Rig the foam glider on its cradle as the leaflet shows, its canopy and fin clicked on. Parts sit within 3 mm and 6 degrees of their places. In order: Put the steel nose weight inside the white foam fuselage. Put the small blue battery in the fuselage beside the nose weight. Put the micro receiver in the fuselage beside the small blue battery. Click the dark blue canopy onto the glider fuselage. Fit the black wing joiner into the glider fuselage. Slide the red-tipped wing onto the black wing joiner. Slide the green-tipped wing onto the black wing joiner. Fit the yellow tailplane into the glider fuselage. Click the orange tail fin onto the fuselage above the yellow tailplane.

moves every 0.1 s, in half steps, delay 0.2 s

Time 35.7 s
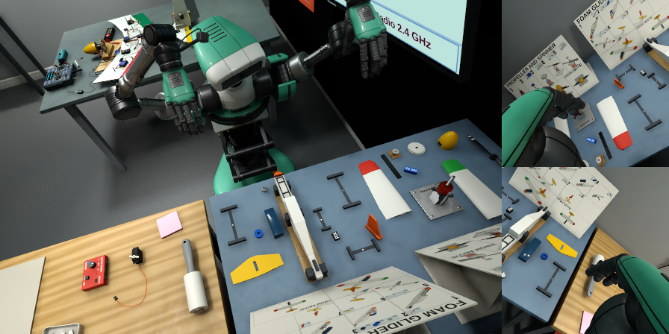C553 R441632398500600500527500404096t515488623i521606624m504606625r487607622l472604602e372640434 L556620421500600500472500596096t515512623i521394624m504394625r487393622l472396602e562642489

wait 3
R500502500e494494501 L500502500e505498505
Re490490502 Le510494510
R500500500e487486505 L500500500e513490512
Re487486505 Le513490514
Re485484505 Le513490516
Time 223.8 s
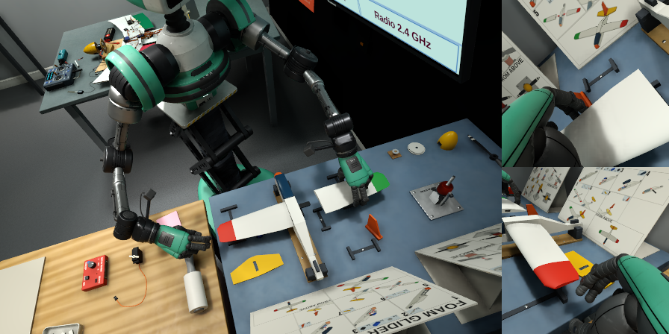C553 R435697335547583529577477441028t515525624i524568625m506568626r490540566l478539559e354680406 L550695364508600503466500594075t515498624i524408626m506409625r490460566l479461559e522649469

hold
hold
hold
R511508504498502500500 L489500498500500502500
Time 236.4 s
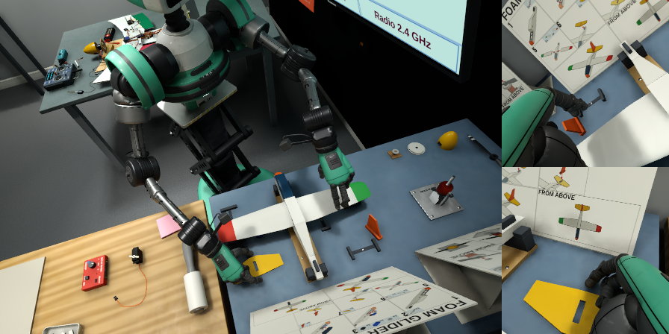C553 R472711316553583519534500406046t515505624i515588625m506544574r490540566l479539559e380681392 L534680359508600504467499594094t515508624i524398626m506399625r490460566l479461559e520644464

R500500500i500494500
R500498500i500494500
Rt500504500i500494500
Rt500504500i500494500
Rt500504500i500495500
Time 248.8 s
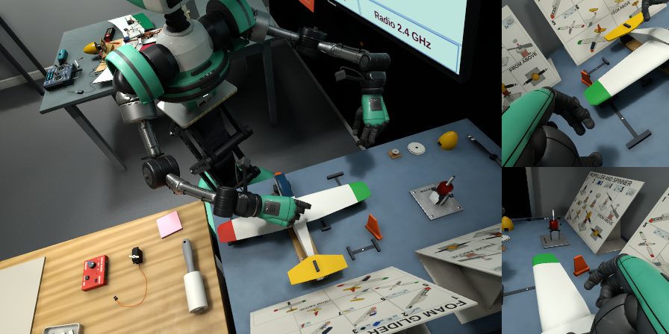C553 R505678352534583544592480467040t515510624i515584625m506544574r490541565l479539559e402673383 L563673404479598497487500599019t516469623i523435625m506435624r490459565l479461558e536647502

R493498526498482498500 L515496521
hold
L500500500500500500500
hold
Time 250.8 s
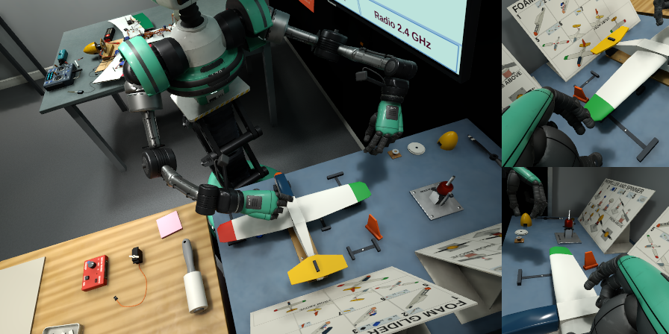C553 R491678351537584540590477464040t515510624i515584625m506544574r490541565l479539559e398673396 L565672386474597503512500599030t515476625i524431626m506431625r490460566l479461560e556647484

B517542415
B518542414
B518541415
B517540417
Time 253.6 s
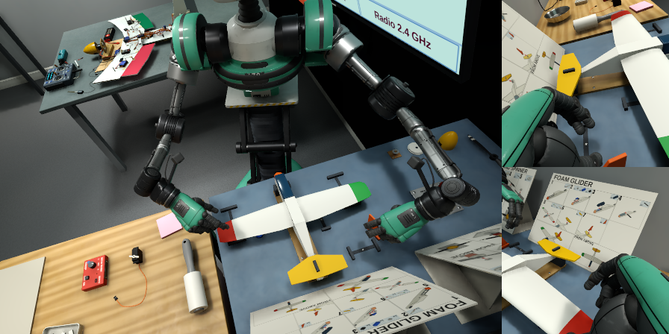C553 R452678341554584511553477418040t515510624i515584625m506544574r490541565l479539559e402673432 L562691335482594530586501551030t515476625i524431626m506431625r490460566l479461560e582646412

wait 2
L507510513
L513522524
L513542524
L507554515
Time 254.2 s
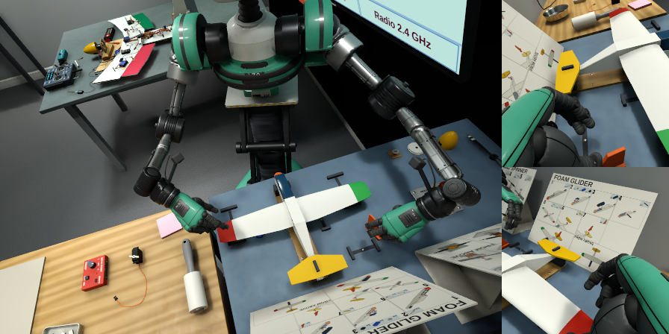C553 R452678341554584511553477418040t515510624i515584625m506544574r490541565l479539559e402673432 L563692336482594530586500551030t515476625i524431626m506431625r490460566l479461560e584648414

L504556507
L500546502
L498532498
L498522500
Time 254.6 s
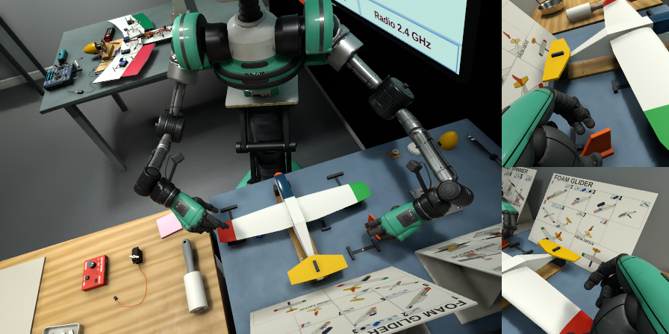C553 R452678341554584511553477418040t515510624i515584625m506544574r490541565l479539559e402673432 L565702339482594530586500551030t515476625i524431626m506431625r490460566l479461560e583651415

L500512502
hold
L500500500
hold
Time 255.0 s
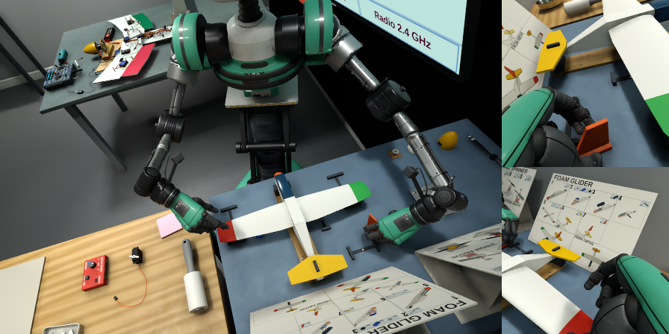C553 R452678341554584511553477418040t515510624i515584625m506544574r490541565l479539559e402673432 L565706339482594530586500551030t515476625i524431626m506431625r490460566l479461560e582652415

hold
L500502500500500498500t500494500i500506500m500505500
L500504498502500498500
L500502500502500498500t500494500i500506500m500505500
L498500500t500495500i500506500m500505500
Lt500495500i500506500m500505500
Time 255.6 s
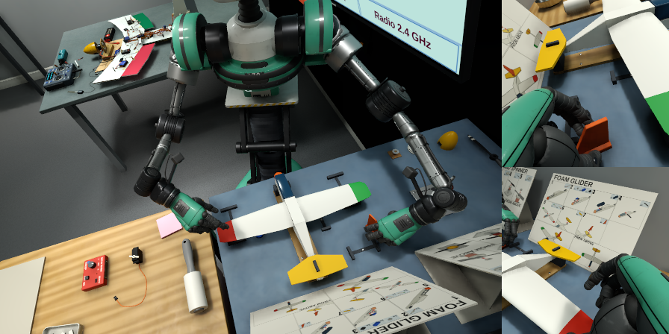C553 R452678341554584511553477418040t515510624i515584625m506544574r490541565l479539559e402673432 L565707339483594530586499551020t515471625i524436626m506435625r490460566l479461560e581652414

Lt500495500i500506500m500505500
Lt500495500i500507500m500505500
Lt500495500i500507500m500505500
Lt500495500i499506500m500505500
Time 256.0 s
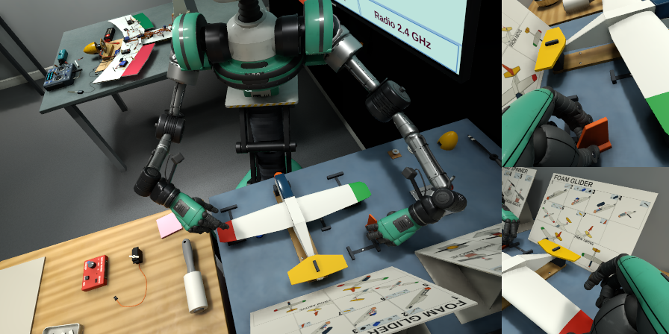C553 R452678341554584511553477418040t515510624i515584625m506544574r490541565l479539559e402673432 L565707339483594530586499551008t515465625i524443626m506441625r490460566l479461560e581652415

Lt500499500i499503499m500505500
R511500502500498500500 L500490500t500495498i499504498m500502499
R527498503500496500500 L500472500t501490497i499505498m500502498r500500498l500500498
R547498502500494500500 L500452500500492500500t502487496i500502499m500502498r500500497l501500497
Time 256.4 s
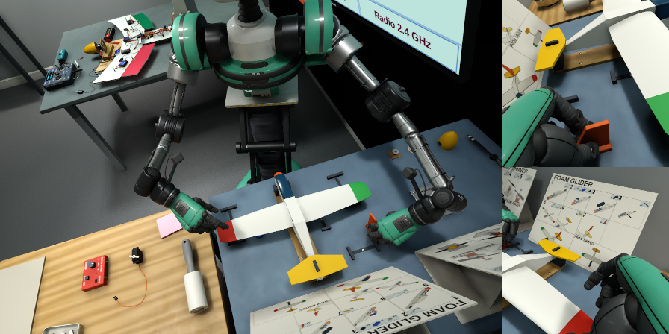C553 R452678341554584511553477418040t515510624i515584625m506544574r490541565l479539559e402673432 L565707339483594530586499551002t515464625i524449626m506446626r490460566l479461560e582652415

R562498504500492500500 L500442500500478500500r500500497e542492534
R577498507500488500500 L500440500500462500500t502489496m499504498r500500497l501499497
R585498507500488500500 L498444498500452500500r500500497
R593496507500486500500 L495450497500446500500
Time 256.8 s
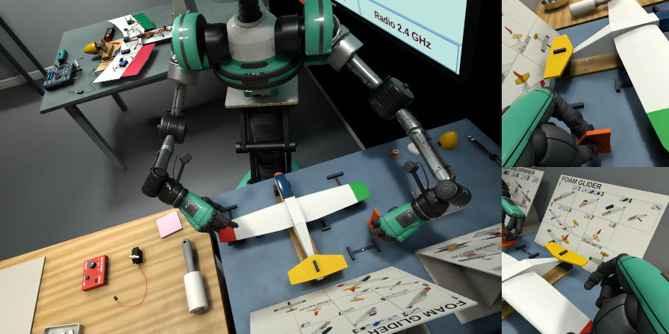C553 R462678341553584514557477421040t515510624i515584625m506544574r490541565l479539559e407673429 L564698339481594529581498559001t514463625i524450625m507445625r490460563l479461557e589651420

R595498507500486500500e536488474 L493456495500444500500r500500497l500500498
R595496507500486500500e525480472 L491458496500444502500
R595498505500488500500e514470469 L489460494500444502500
R595496507500488500500e515464464 L488460492498444502500t503488497r500499498l500499498
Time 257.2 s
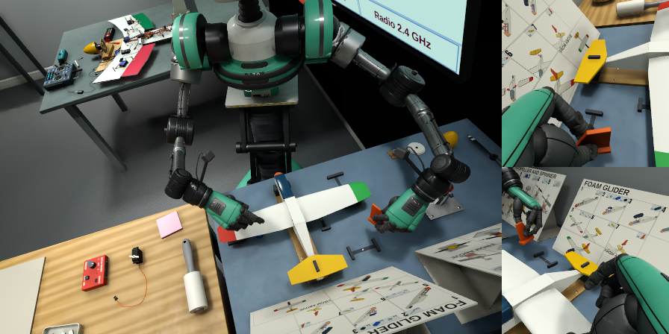C553 R480678343551584519564477427040t515510624i515584625m506544574r490541565l479539559e414671423 L563688337472594519554498584001t514464625i524450625m506445625r490460560l479460554e598649431

R593498505500488500500e528468468 L486460491498446500500
R587498507500488500500 L486462491500448500500
R577498507500488500500 L483462489500450500500i500501499r499499498l500499499
R564498505498490500500 L483464487500458500500
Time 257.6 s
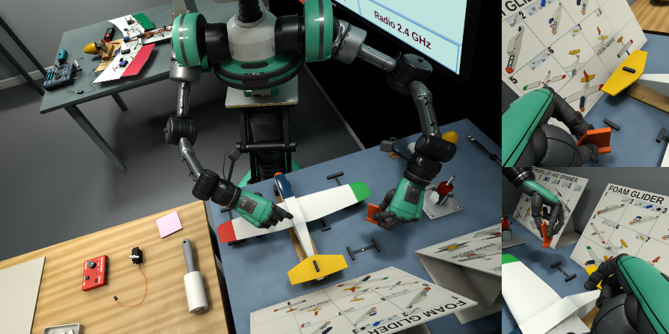C553 R499678344549584524571478433040t515510624i515584625m506544574r490541565l479539559e419664417 L560680335467594506519500598001t514464625i524450625m506445625r490459558l479459552e603644437

R552498504498494498500 L483468487500468500500
R535500503500496498500 L486478491500478502500i499500499r500498499
R516498501 L493488495
hold
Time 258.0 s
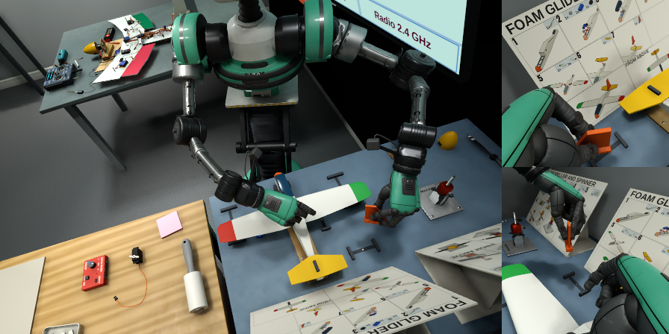C553 R511677345548584527575477438040t515510624i515584625m506544574r490541565l479539559e427662414 L557673332466594497492500600001t514464625i524450625m506445625r490458556l478458551e603643436

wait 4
R498500500 L498500500
hold
R498500500
hold
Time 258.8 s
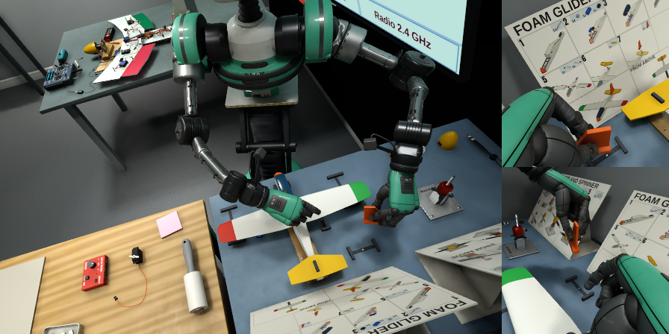C553 R512677345548583527575477438040t515510624i515584625m506544574r490541565l479539559e427662414 L557672332466594497490500599001t514463625i523450626m506445625r490457556l478458551e603643435

hold
B500498500
B502492501
B504482503
R494498499500500500500 B506472505
B508462507
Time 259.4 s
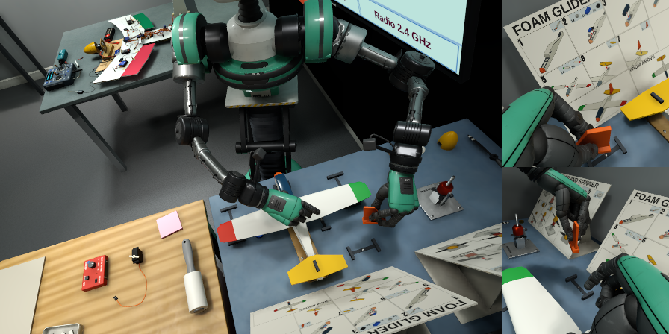C553 R511677345547584527575478438040t515510624i515584625m506544574r490541565l479539559e425662413 L556672332465594496490500599001t514463625i523450626m506445625r490457556l478458551e600643435

B510454508
R496500501 B512447509
R498500500 B513441510
B514435511
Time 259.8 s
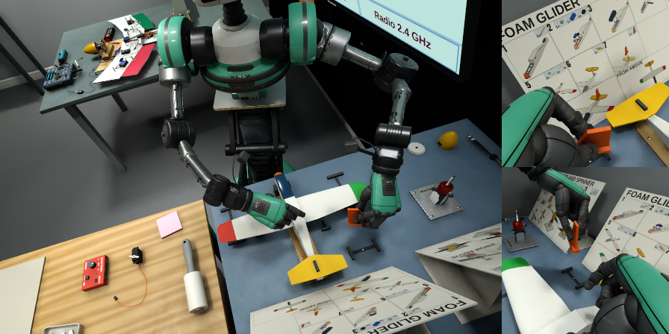C553 R497677343547584528576478440040t515510624i515584625m506544574r490541565l479539559e408662410 L542672331466594496488500599001t514463625i523450626m506445625r490457556l478458551e583643435

B515431512
B516428513
B516427513
B516427513
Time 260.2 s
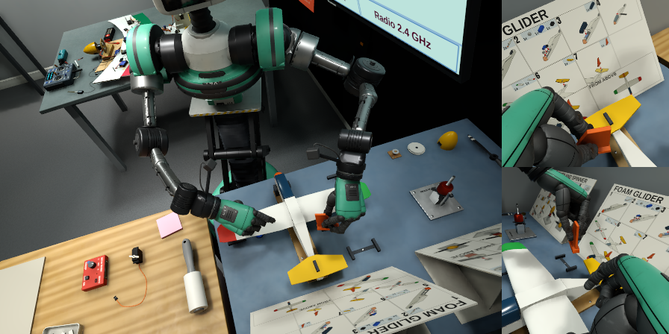C553 R475677339546584530578478442040t515510624i515584625m506544574r490541565l479539559e383662403 L520672329466594495485500599001t514463625i523450626m506445625r490457556l478458551e557643435

B516428512
B515431512
Lt504488496 B514435511
B513441510
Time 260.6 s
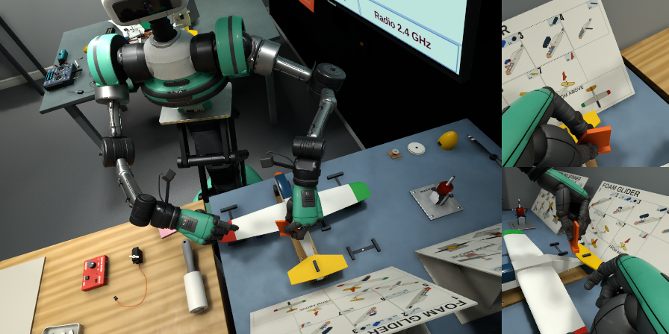C553 R450677335545584531580477445040t515510624i515584625m506544574r490541565l479539559e356662395 L495672326466594493481500598001t514463625i523450626m506445625r490457556l478458551e529643433

B512447509
B510455508
B508463507
L504500501500500500500 B506472505
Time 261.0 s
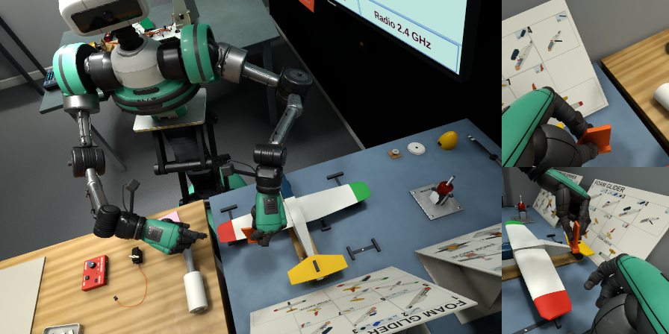C553 R430677330544583533582477447040t515510624i515584625m506544574r490541565l479539559e336662389 L475672323467594493478500598001t515463625i523449626m506445625r490457556l478458551e508643431

B504482503
B502492501
L507502503
hold
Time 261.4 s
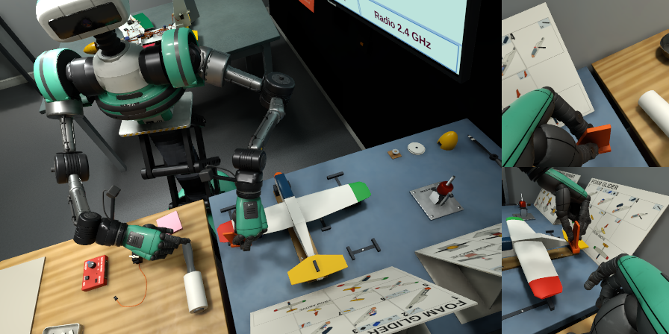C553 R421677328544583533582477448040t515510624i515584625m506544574r490541565l479539559e329662386 L467672321467594492477500597001t515463625i523449626m506445625r490457556l478458551e500644430

hold
hold
hold
hold
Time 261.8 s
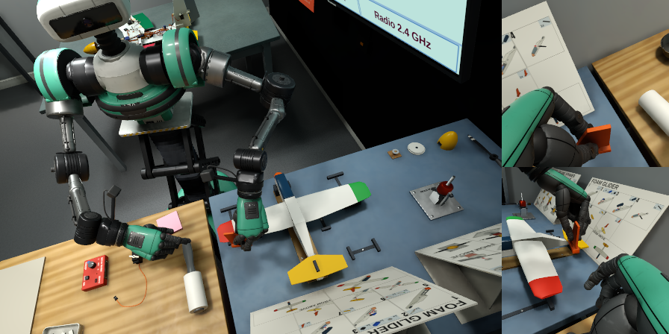C553 R423677328544584533583478448040t515510624i515584625m506544574r490541565l479539559e329662386 L468673321467594492477500597001t515463625i523449626m506445625r490457556l478458551e500643430

hold
hold
L518502498500490500500
L534504497500478500500
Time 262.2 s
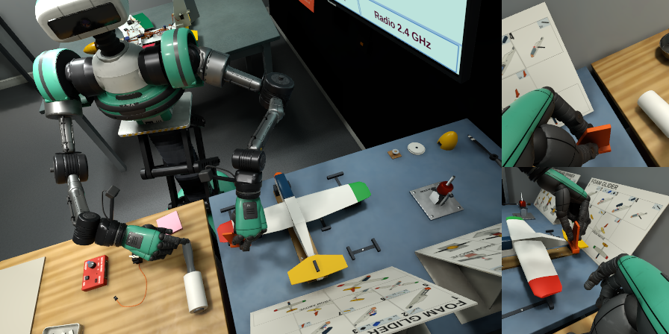C553 R422677328544584533582477448040t515510624i515584625m506544574r490541565l479539559e329662386 L468672321467594492477500597001t515463625i523449626m506445625r490457556l478458551e500643430

L548506496500464502500
L553508497502456502500
L555510497502450502500t502488496i500501499
L553508497502446500500
